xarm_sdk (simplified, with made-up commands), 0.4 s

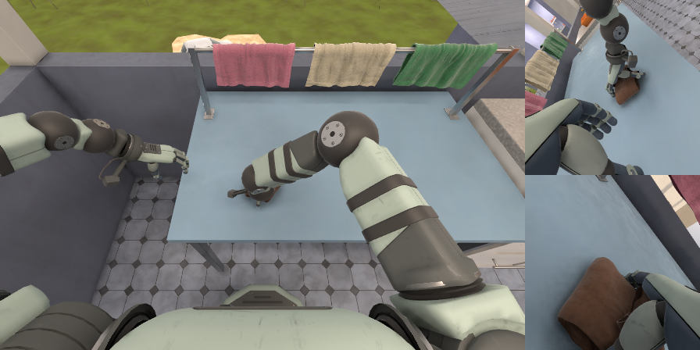R 501 10 803, 0 1 -100, 100 -9 0, 81, tips 13 -29 91, 18 107 92, 3 108 93, -10 108 90. L 459 254 962, 0 0 -100, -35 94 0, 56, tips 12 -5 104, 18 -74 105, 3 -73 105, -11 -74 102. Base. Head 0 57. Camera 125 3 1478, 54 0 -84, 0 -100 0
right.set_servo_cartesian([501.4, 10.1, 802.6, -180.0, -0.3, 84.8])
right.set_gripper_position(850)
right.move_thumb(12.5, -29.0, 91.3)
right.move_index(17.7, 107.2, 92.3)
right.move_middle(3.3, 108.1, 93.0)
right.move_ring(-10.2, 108.3, 90.1)
left.set_servo_cartesian([459.3, 254.4, 962.0, -179.9, 0.1, -159.2])
left.set_gripper_position(589)
left.move_thumb(12.4, -5.2, 104.4)
left.move_index(17.7, -73.7, 104.8)
left.move_middle(3.4, -73.4, 104.9)
left.move_ring(-10.8, -73.7, 101.9)
base.move(0.0, 0.0, 0.0)
head.move(0.0, 57.3)

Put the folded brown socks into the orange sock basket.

right.set_servo_cartesian([501.3, 10.0, 807.4, -180.0, -0.4, 84.7])
right.move_thumb(12.6, -25.5, 94.3)
right.move_index(17.7, 99.9, 98.6)
right.move_middle(3.3, 100.1, 99.3)
right.move_ring(-10.2, 100.3, 96.3)
left.set_servo_cartesian([459.3, 254.2, 962.1, -179.9, 0.1, -159.2])
left.set_gripper_position(590)
left.move_thumb(12.4, -5.4, 104.4)
left.move_index(17.7, -73.9, 104.8)
left.move_middle(3.4, -73.6, 105.0)
left.move_ring(-10.7, -73.9, 101.9)
base.move(0.0, -0.1, 0.0)
